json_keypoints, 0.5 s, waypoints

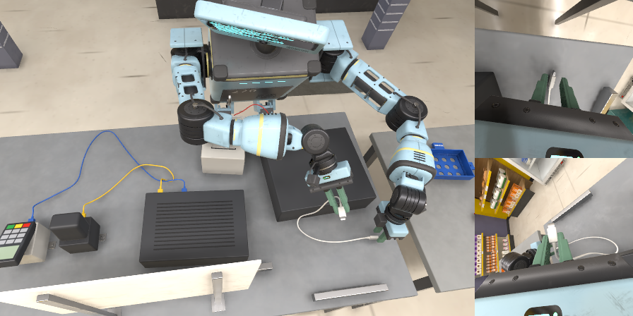R 639 137 245, 69 36 -63, -10 -81 -58, 16. L 668 334 34, 17 -1 -99, 98 -11 17, 25. Base. Camera 914 -218 1012, -51 11 -85, 12 99 5
{"right": {"points": [555.9, 93.3, 320.2, 640.4, 151.3, 255.3, 636.9, 122.3, 234.6]}, "left": {"points": [647.3, 335.1, 151.9, 689.7, 331.3, 37.5, 645.9, 336.4, 29.9]}, "base": [0.0, 0.0, 0.000]}

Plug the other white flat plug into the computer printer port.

{"right": {"points": [556.1, 93.7, 320.4, 639.7, 144.6, 250.1, 637.4, 128.4, 238.6]}, "left": {"points": [647.5, 338.0, 135.4, 690.1, 334.3, 21.1, 646.2, 339.4, 13.4]}, "base": [0.2, 0.5, 0.000]}
